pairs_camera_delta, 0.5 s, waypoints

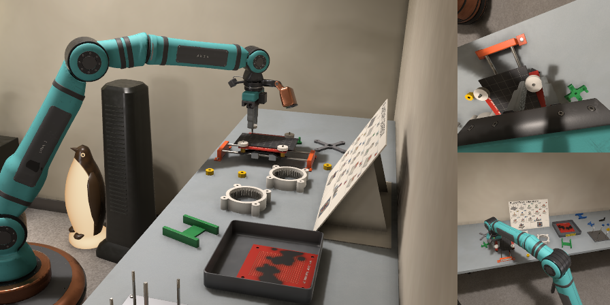R 83 -102 1940, -2 94 35, 34 -32 88, 31. Base. Camera 687, 2 -94 -35

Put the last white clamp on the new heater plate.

position x=+0 y=+13 z=+5 grip=-4 | base forward=+0 left=+0 turn_left=+0.0
